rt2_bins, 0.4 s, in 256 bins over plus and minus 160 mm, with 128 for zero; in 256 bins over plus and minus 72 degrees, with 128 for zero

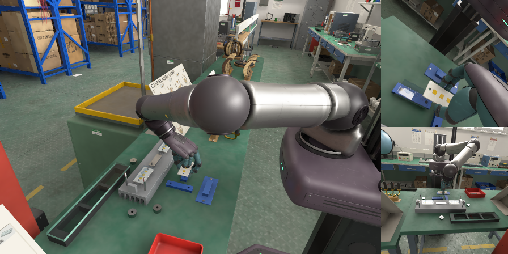R 432 16 884, -4 0 -100, -100 1 4, 32, tips 15 23 124, 24 70 126, 7 70 125, -9 41 58, -21 40 53. Base. Camera 258 587 1376, 24 -84 -49, -95 -30 4

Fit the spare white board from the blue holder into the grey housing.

0 192 117 137 128 128 128 210 128 128 128 128 128 128 128 128 128 128 129 127 128 129 127 128 128 128
